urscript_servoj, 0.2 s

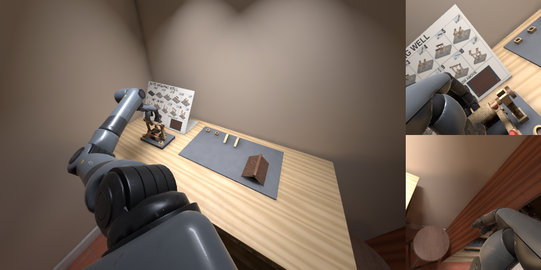R joints 38 75 -10 126 69 -93 48, 540 -275 1140, 0 0 -100, 100 0 0, 96, tips 17 -13 122, 29 106 123, 6 107 125, -18 107 121. L joints -39 57 62 78 77 -70 -23, 181 821 940, 0 -1 -100, -88 -48 1, 16, tips 17 -28 123, 25 -62 124, 6 -61 124, -14 -43 56. Torso joints 633. Base. Head 60 39. Camera 93 74 1399, 39 67 -63, 87 -50 0
servoj([0.6685, 1.3062, -0.1761, 2.2007, 1.2060, -1.6263, 0.8332]) # right
rq_move(0) # right
set_thumb([0.017, -0.013, 0.122]) # right
set_index([0.029, 0.106, 0.123]) # right
set_middle([0.006, 0.107, 0.125]) # right
set_ring([-0.018, 0.107, 0.121]) # right
servoj([-0.6739, 0.9941, 1.0774, 1.3539, 1.3400, -1.2301, -0.4093]) # left
rq_move(211) # left
set_thumb([0.017, -0.028, 0.123]) # left
set_index([0.025, -0.062, 0.124]) # left
set_middle([0.006, -0.061, 0.124]) # left
set_ring([-0.014, -0.043, 0.056]) # left
set_torso([0.633])
set_base([0.000, 0.000, 0.0000])
set_head([1.0456, 0.6823])

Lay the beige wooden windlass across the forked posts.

servoj([-0.6714, 0.9904, 1.0733, 1.3538, 1.3375, -1.2252, -0.4110]) # left
rq_move(251) # left
set_thumb([0.019, -0.046, 0.117]) # left
set_index([0.024, -0.053, 0.121]) # left
set_middle([0.006, -0.052, 0.121]) # left
set_ring([-0.013, -0.043, 0.056]) # left
set_base([0.000, 0.000, -0.0001])
